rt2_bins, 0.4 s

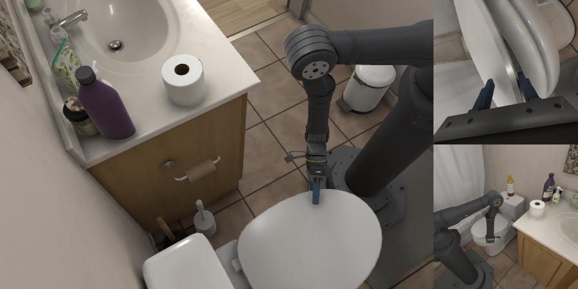R 263 296 513, -21 75 -62, 7 -63 -78, 53. Camera 430 740 1612, 17 -44 -88, -96 -28 -4

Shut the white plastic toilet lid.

0 125 120 105 128 116 131 134
